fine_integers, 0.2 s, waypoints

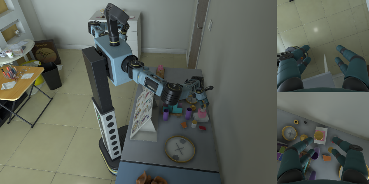R 475 -442 975, 33 -10 -94, -31 -95 -1, 48, tips 19 -32 131, 19 32 131, -19 32 131, -19 -31 131. L 340 579 1023, -18 27 -94, 84 54 -1, 67, tips 19 42 131, 19 -42 131, -19 -41 131, -19 42 131. Base. Camera -358 -1049 1926, 36 66 -66, 87 -50 -3
47468,-44210,97483,30080,-4876,5364,4800,1857,-3225,13115,1857,3195,13121,-1857,3190,13124,-1857,-3144,13134,33955,57885,102282,-13631,-24890,-2215,6726,1857,4190,13103,1857,-4156,13081,-1857,-4133,13079,-1857,4153,13085,0,0,0

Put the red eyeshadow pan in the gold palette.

46369,-49523,94528,29436,-7309,4763,4825,1857,-3220,13158,1857,3159,13132,-1857,3155,13136,-1857,-3180,13139,33975,57899,102269,-13633,-24886,-2196,6719,1857,4209,13103,1857,-4186,13081,-1857,-4163,13080,-1857,4110,13086,0,-4,2
